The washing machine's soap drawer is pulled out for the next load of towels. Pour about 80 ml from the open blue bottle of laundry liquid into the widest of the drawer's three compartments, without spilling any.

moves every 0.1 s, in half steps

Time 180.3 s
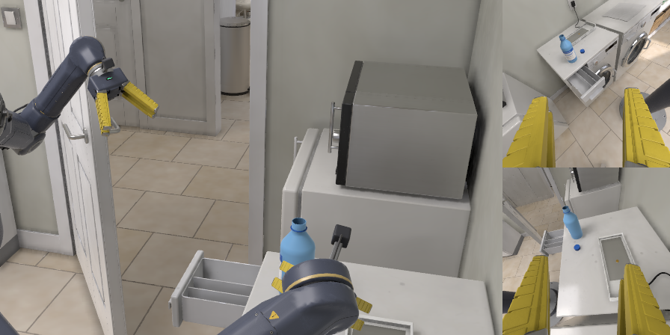C526 R529654448513559580589528465110e448646364 L424641606556562444423513437110e335668651

hold
L507504496
L520508489
L536514477500498500500
L552522467499496502500
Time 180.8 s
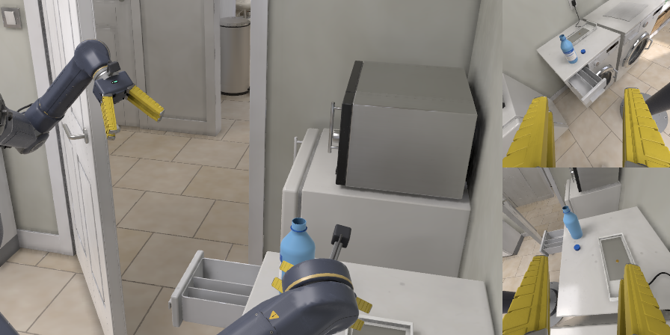C526 R529654448513559580589528465110e448646364 L430643602556562445424512437110e337668652

L568528457499494502500
L583534452498494500500e566504503
L590536446498494500500e581512495
L594538445498492500500e589520487
L592538444498492500500e593526478
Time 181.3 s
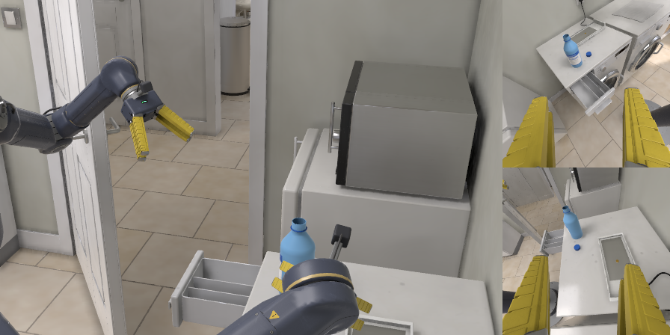C526 R529654448513559580589528465110e449646365 L451652589557563447427510433110e355668652

L592540444496492501500e594534470
L592540444496492501500e594538462
L593542443498492500500e592538456
L592542444499492502500e589538450
L592544444499490502500
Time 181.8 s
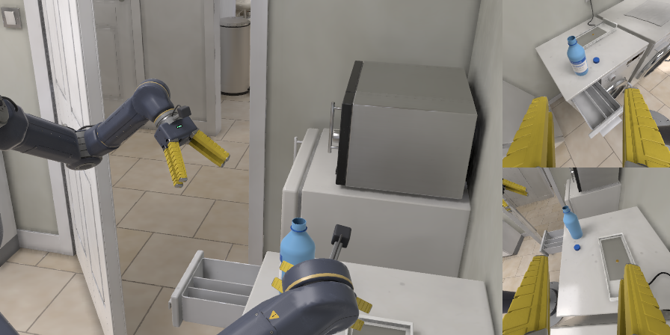C526 R529654448513559580589528465110e448646365 L475663575559563449431506428110e379677643

L592544444497490503500
L592546444497488503500
L590548444497488503500
L586550445499488502500
L578548449499488502500e556534431
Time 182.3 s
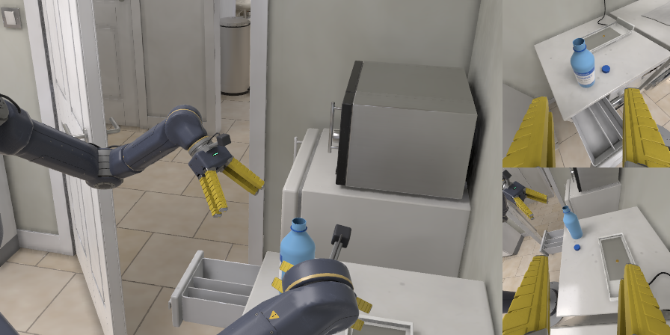C526 R529654448513559580589528465110e448646364 L497675561561564453437503422110e398684627

L568544455497488503500
L552534467496490501500
L534524478498492500500
L520516489500494500500
hold
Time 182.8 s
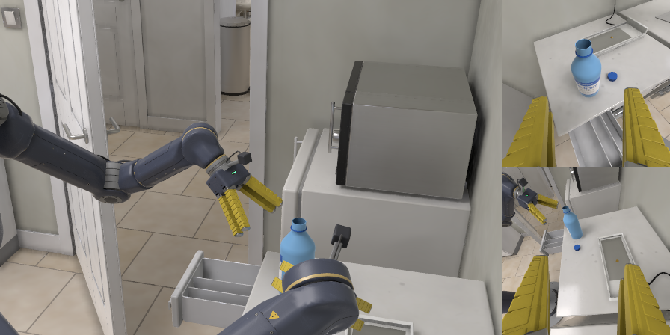C526 R529654448513559580589528465110e448646364 L507682554563564456443500418110e405689616

L502502500
hold
hold
hold
L507508494
L516518488
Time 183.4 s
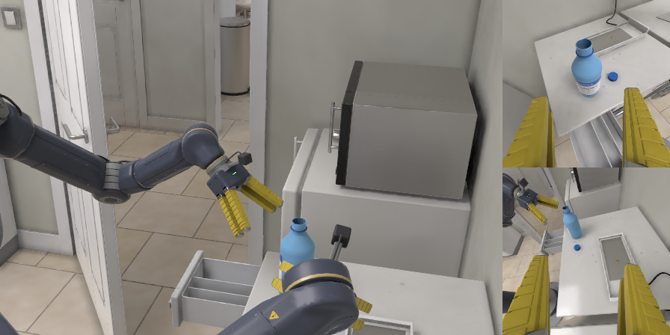C526 R529654448513559580589528465110e448646364 L508682554563564456443500418110e405690616

L528532477
L535540467
L546544458e525506467
L551544455e532498468
L554538459e534500461
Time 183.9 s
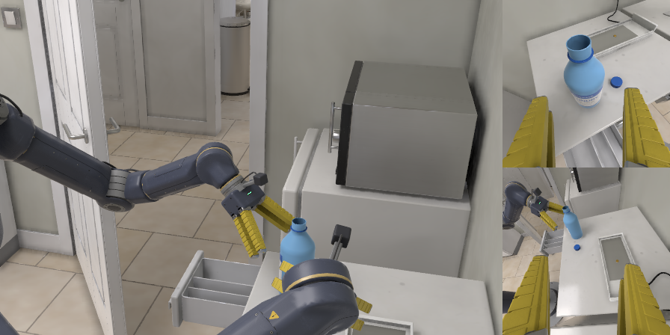C526 R529654448513559580589528465110e448646364 L517692545563564456443500418110e411691608

L553532463
L548524466
L543518472e530492470
L535512475e527484485
L525506484e521484493
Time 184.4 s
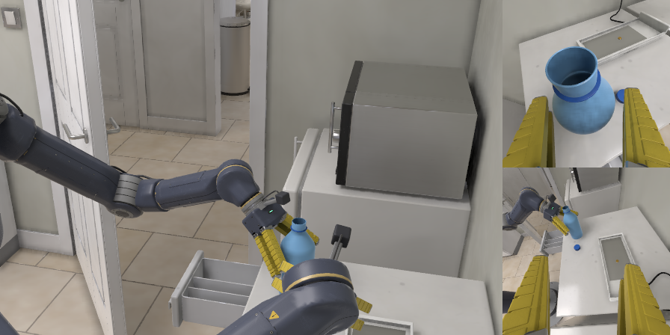C526 R529654448513559580589528465110e448646364 L529698537563564456443500418110e419690599

L512502491e510492498
hold
hold
hold
L500502502500500500460
L500502500500500500460
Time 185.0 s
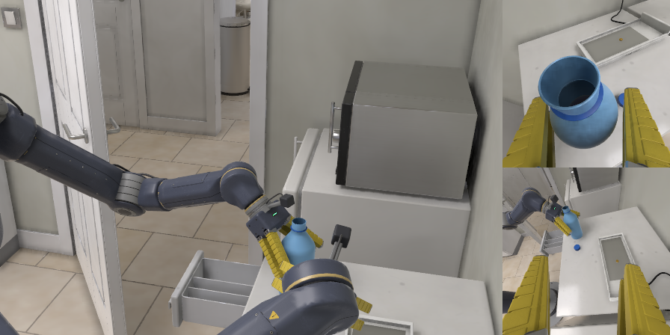C526 R529654448513559580589528465110e448646364 L531699536563564456443500418110e420689599

L500500500500500500460
hold
L500500500500500500460
L500500500500500500460
L500500500500500500490
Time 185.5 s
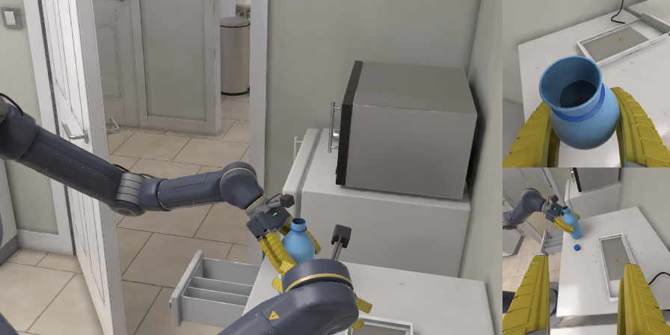C526 R529654448513559580589528465110e448646364 L531699536563564456443500418075e420689599

L500500500500500500490
L500494500500500500490
L500482500500500500490
L500466500
L500450500
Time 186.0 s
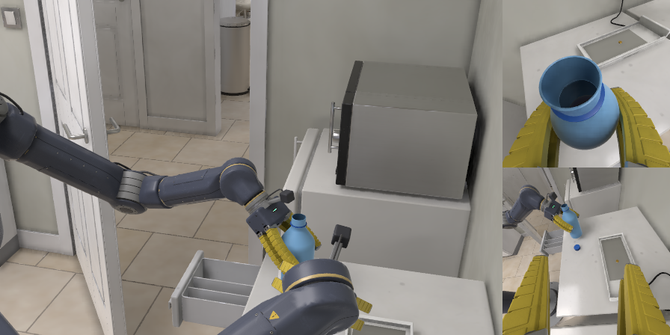C526 R529654448513559580589528465110e448646364 L531695536564563456443500418075e421688599

L500448502
L500456502
L498474500
hold
hold
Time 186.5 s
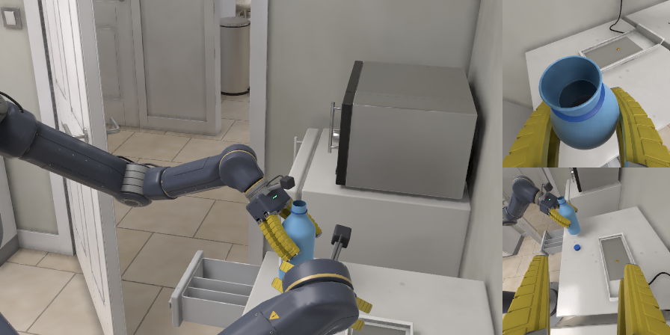C526 R529654448513559580589528465110e448646364 L531688536564563456443501418075e424683601

L500498500
hold
L495498503
L482498510500498502500
L466498520500494502500
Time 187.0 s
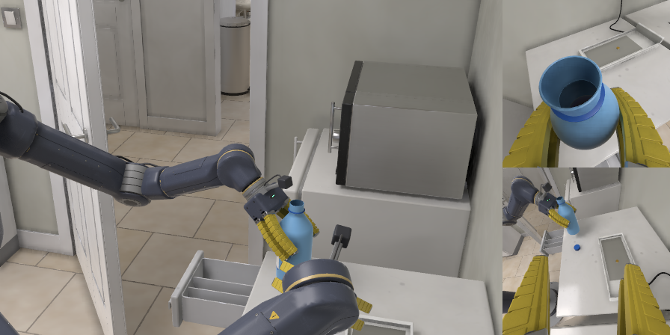C526 R529654448513559580589528465110e448646364 L528688537564564457444500417075e423684602

L448498531500492500500
L431502541502490501500e448522541
L417506550503488505500e440516551
L409506552506486509500e443494571
L406506555507484513500e448472584
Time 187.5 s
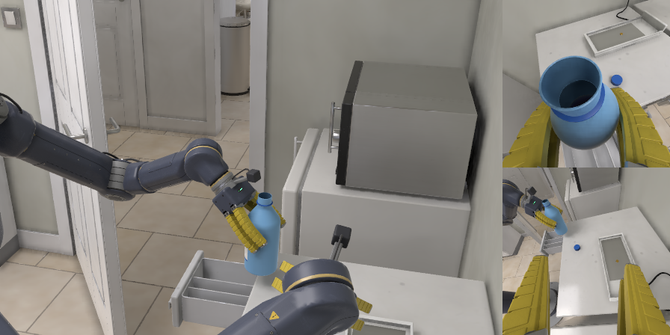C526 R529654448513559580589528465110e448646364 L509689549566567466453501412075e410687615

L405510557508484517500e454458585
L405512557509484521500e458444586
L405514557510484524500e466434582
L405516557510482526500e469434571
L407518557511482528500e472444558
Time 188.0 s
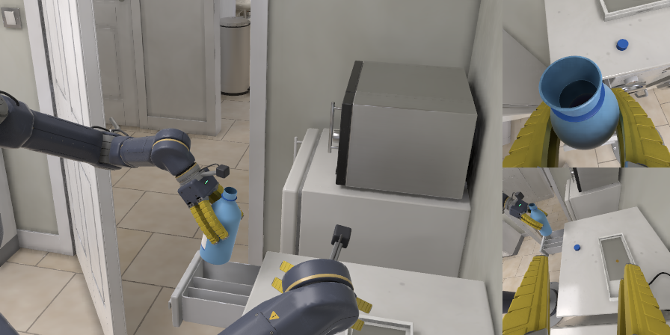C526 R529654448513559580589528465110e448646364 L484693563556581481467501406075e399674635

L408522554510482533500e477442551
L415524551510484535500e486438544
L424526544510484535500e491448533
L439524537508488533500
L453522527505490530500
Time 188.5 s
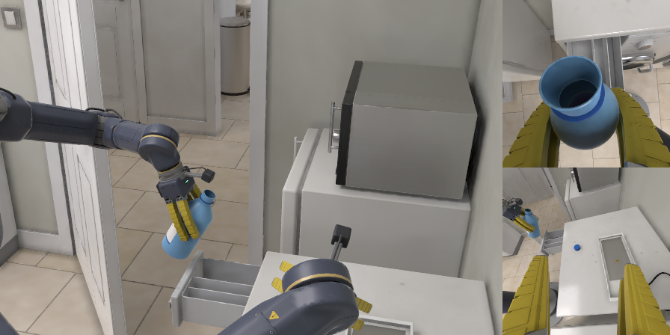C526 R529654448513559580589528465110e448646364 L465699574534594494479501402075e394662645

L468518520505492523500e508472508
L480514511504494518500e512472507
L489508507503498512500e511478504
Le504490501
hold
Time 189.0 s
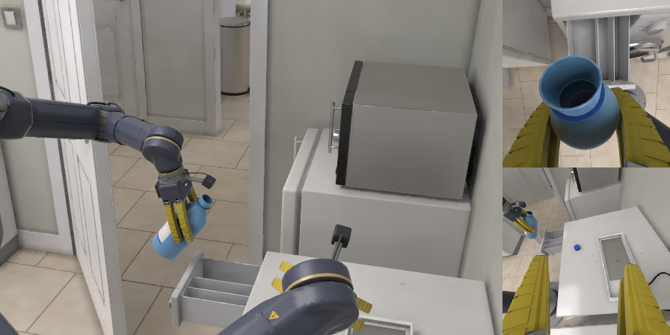C526 R529654448513559580589528465110e448646364 L461702576524597497482501402075e396657646

hold
L496506501502500508500
L490518502502500516500
L484536504504500526500
L479548505505500532500
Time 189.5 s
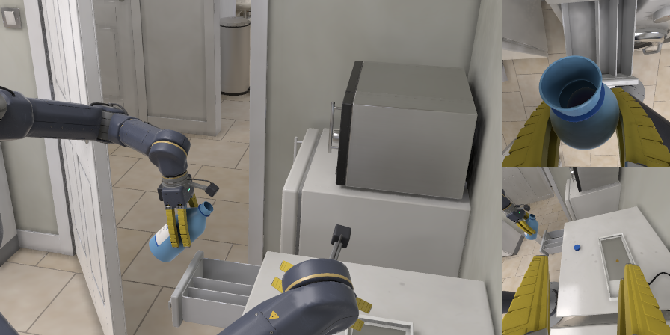C526 R529654448513559580589528465110e448646364 L459708577511599498482501402075e398657645

L476554504507500537500
L476550504507500537500
L481540505509500537500
L481530505507500539500
L484520502507500539500
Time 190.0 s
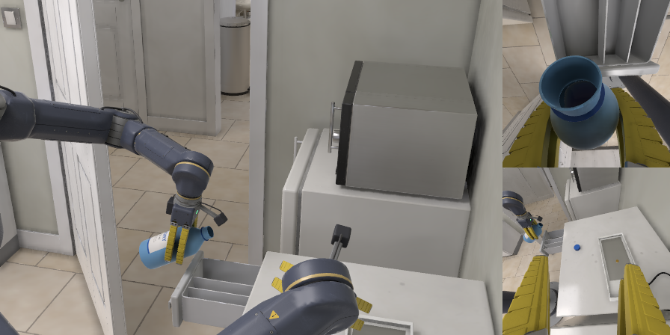C526 R529654448513559580589528465110e448646364 L454719578478597504482500402075e407658639

L486514501507500539500
L490508500507500537500
L492504502507500537500e554472469
L494500501507500537500e556470466
L496496501508500535500
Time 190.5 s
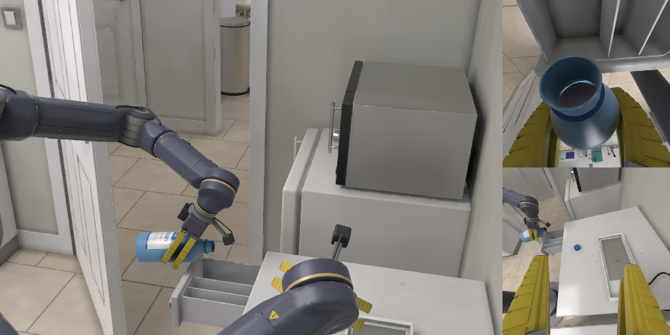C526 R529654448513559580589528465110e448646364 L451721578447584510482500402075e420653631

L498494499506500527500
L500494500505500519500
hold
L500496500501500504500
hold
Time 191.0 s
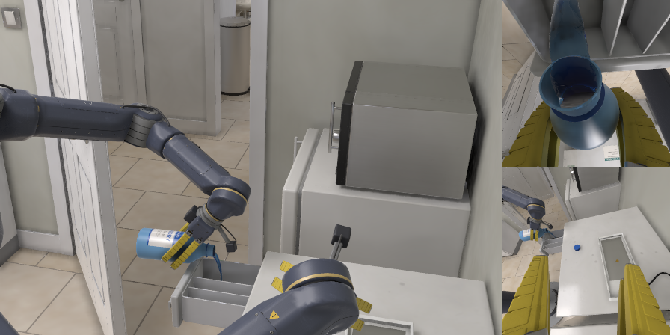C526 R529654448513559580589528465110e448646364 L451720579438577512482500402075e426651627

hold
hold
L500498500499500502500
hold
L502498500500500502500
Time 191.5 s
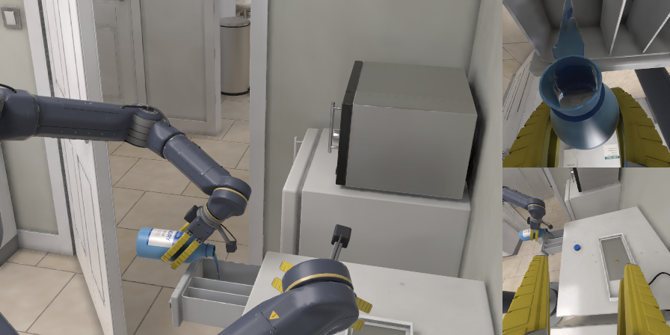C526 R529654448513559580589528465110e448646364 L451720579437577511482500402075e426651626

hold
L500498500
hold
hold
L502498500500500502500
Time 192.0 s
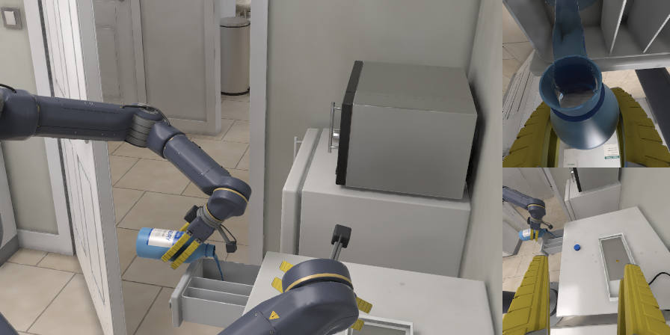C526 R529654448513559580589528465110e448646364 L451720579437577512482500402075e426651626

hold
hold
hold
hold
L500498500500500502500
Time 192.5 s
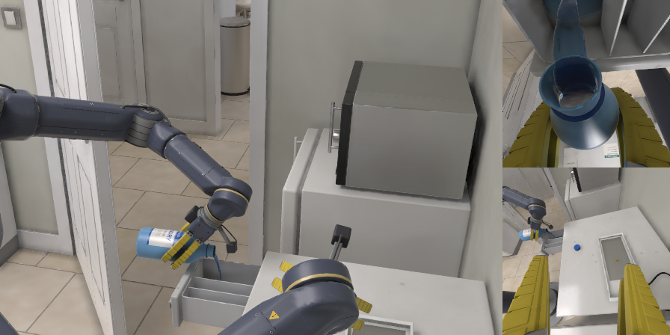C526 R529654448513559580589528465110e448646364 L451720579436576512482500402075e427650626

hold
hold
L500496500
hold
L500498500500500502500
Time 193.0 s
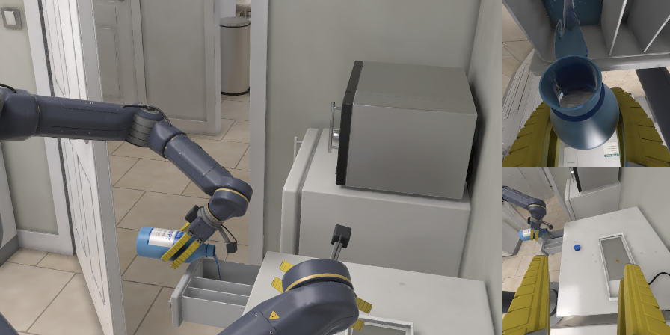C526 R529654448513559580589528465110e448646364 L451720579436576512482500402075e427650626

hold
hold
hold
L500498500499500496500
L500500500497500488500
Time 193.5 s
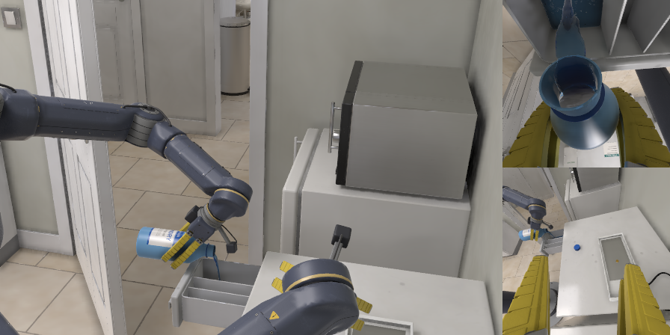C526 R529654448513559580589528465110e448646364 L451720579437576512482500402075e427650626

L500502500495500479500
L502504500495500470500
L504502499494500466500
L506498499494500466500
L508494498494500466500
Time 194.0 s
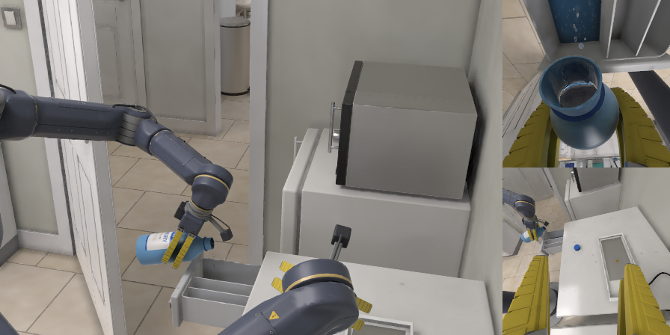C526 R529654448513559580589528465110e448646364 L452721578460591508481501402075e417653634

L510490498494500466500
L514486497492500467500
L514482499492500467500
L516476498494500466500
L516472496495500468500
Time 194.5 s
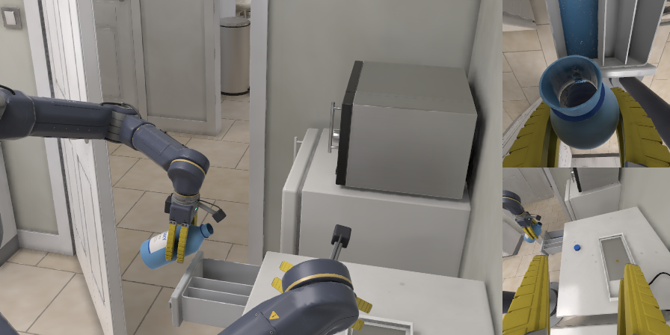C526 R529654448513559580589528465110e448646364 L455717578490599503482501402075e406655641

L514474497496500476500e471508515
L508480498496500484500e478508509
L504488499498500492500e489502505
Le499498502
hold
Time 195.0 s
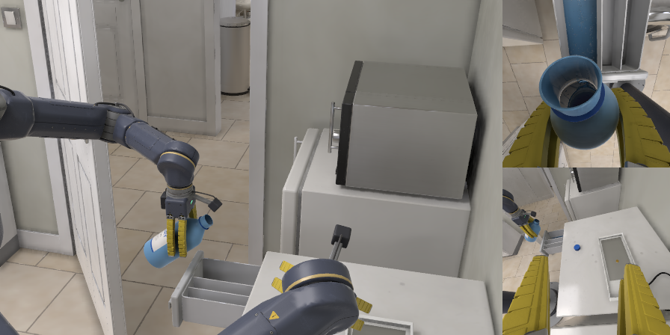C526 R529654448513559580589528465110e448646364 L457713577501600501482501402075e402656644

hold
hold
hold
hold
hold
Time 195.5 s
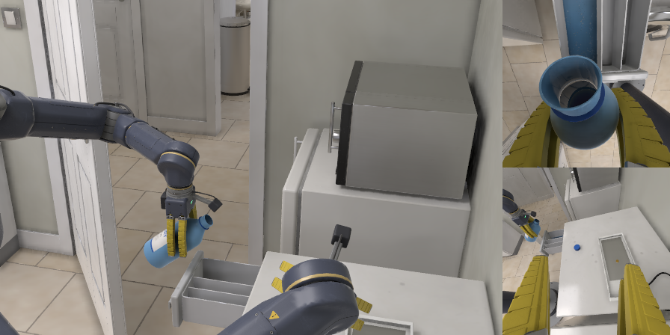C526 R529654448513559580589528465110e448646364 L457714577501600501482501402075e402656643

hold
hold
hold
hold
hold
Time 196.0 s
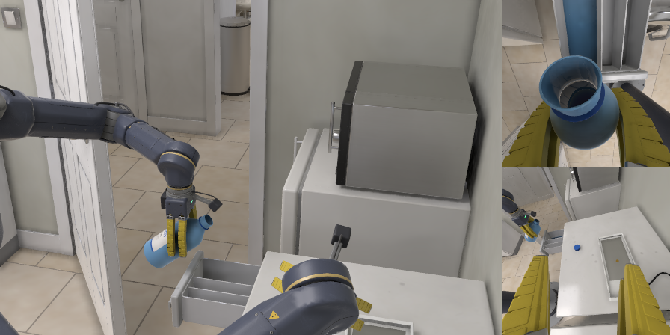C526 R529654448513559580589528465110e448646364 L457714577501600501482501402075e402656643

hold
hold
hold
L504488499499500496500
L509476496498502492500
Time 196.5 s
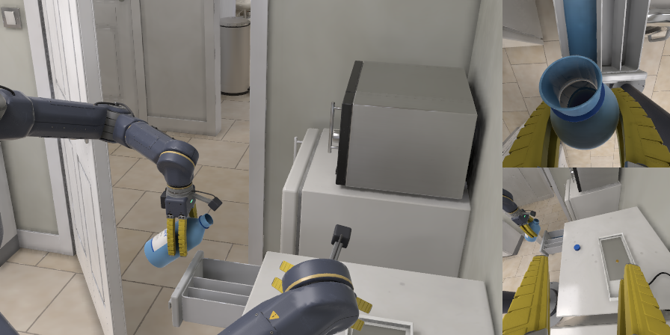C526 R529654448513559580589528465110e448646364 L457712577503600500482501402075e401656644

L517464492496504484500
L526454488495504479500
L535448482494506473500
L545444475493508469500
L556448468492510467500
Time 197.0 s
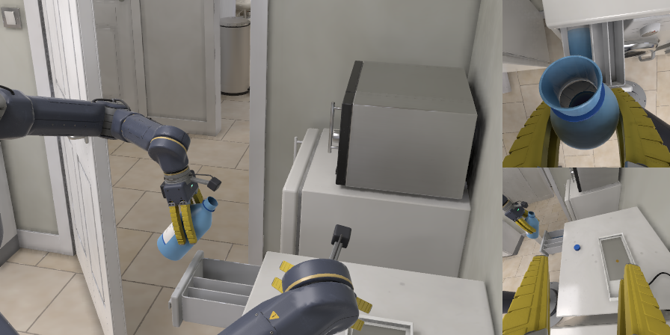C526 R529654448513559580589528465110e448646364 L466700573525597495476501403075e401654645

L562452465492512467500
L569460461490514467500
L574464458490514467500
L582472454488514468500
L587474451488514468500
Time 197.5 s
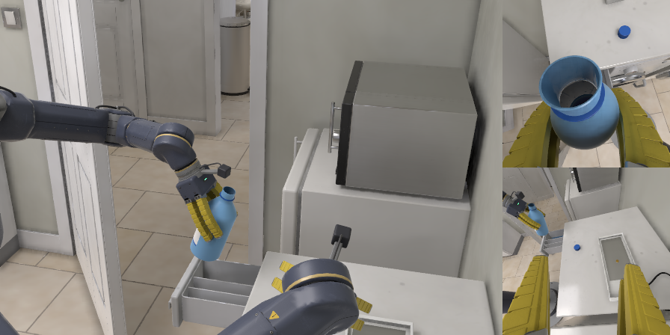C526 R529654448513559580589528465110e448646364 L485691562550585482465501406075e404658641

L593480449486516468500
L596484447489516470500
L596490447488516474500
L596494447489516478500
L596496447490516482500
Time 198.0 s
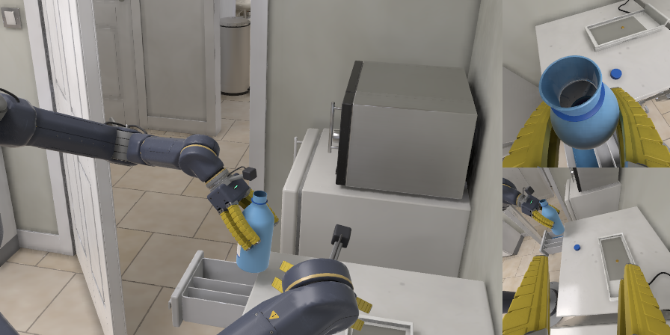C526 R529654448513559580589528465110e448646364 L510689548564569466452500412075e412668630

L594500447492514485500
L591504448495512489500
L584512454499512494500
L566520464500510498500
L545526475
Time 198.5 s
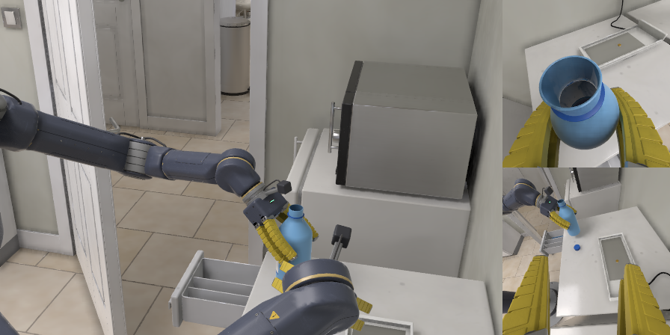C526 R529654448513559580589528465110e448646364 L530692537564564457443501418075e424671615

L522530487500502500500
L505530495
L500528500
L499524502
hold
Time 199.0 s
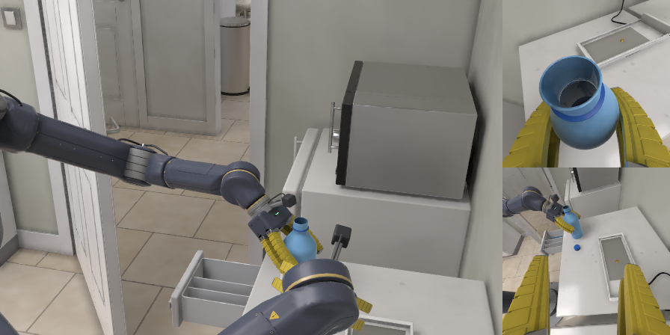C526 R529654448513559580589528465110e448646364 L532699536564564456443501418075e425674611

L500504500
L500500500
hold
hold
L500502500500500498533
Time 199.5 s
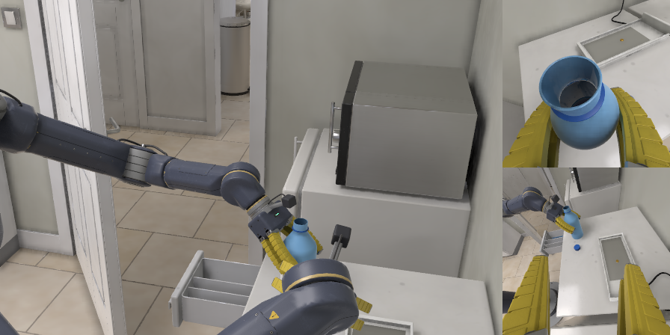C526 R529654448513559580589528465110e448646364 L532699536564563456443501418075e425674611

hold
hold
L500502500
hold
hold
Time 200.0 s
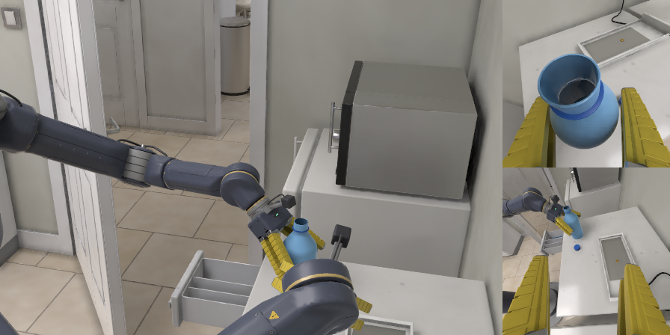C526 R529654448513559580589528465110e448646364 L532699536564563456443501418109e424674611

hold
hold
L497498503
L488494509
L475488518
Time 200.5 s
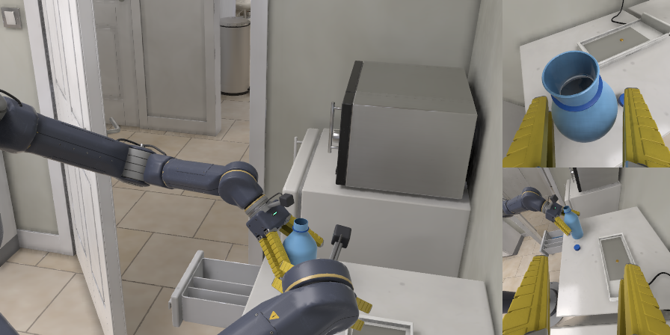C526 R529654448513559580589528465110e448646364 L530698537564563456443501418110e424674612

L461480528
L451470534
L438458543
L431448547
L429442549
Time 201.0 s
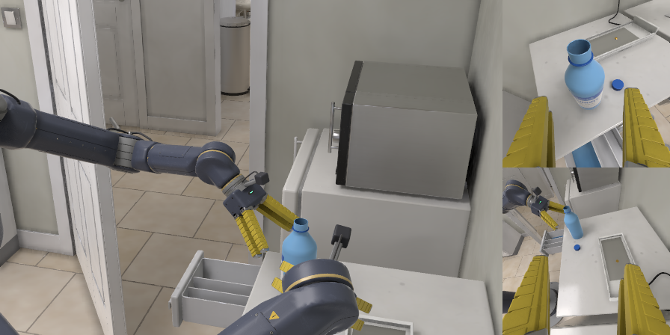C526 R529654448513559580589528465110e448646364 L516688547565563456443501418110e414671625

L435442546
L446446539
L455456529
L470468519
L480480513
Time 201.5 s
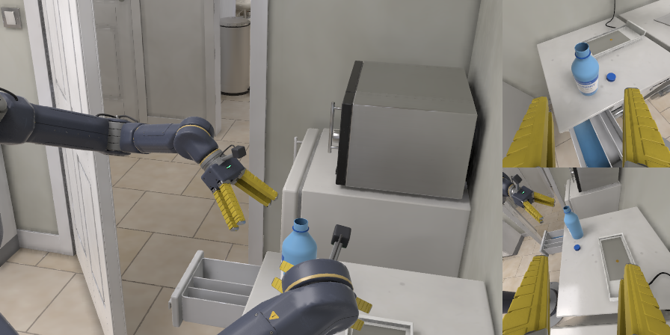C526 R529654448513559580589528465110e448646364 L504677555564563456443501418110e405664637

L491490506
hold
hold
hold
hold
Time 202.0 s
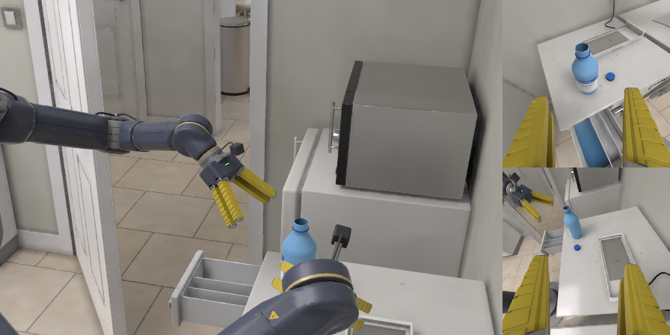C526 R529654448513559580589528465110e448646364 L503677556564563456443501418110e404663638

hold
hold
hold
hold
hold
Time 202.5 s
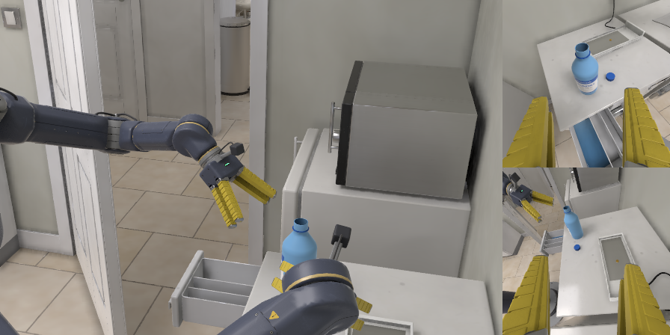C526 R529654448513559580589528465110e448646364 L503677556564563456443501418110e404663638

hold
hold
hold
hold
hold
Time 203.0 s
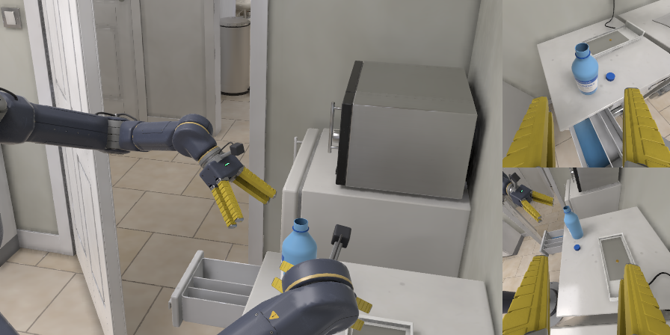C526 R529654448513559580589528465110e448646364 L503677556564563456443501418110e404663638

done
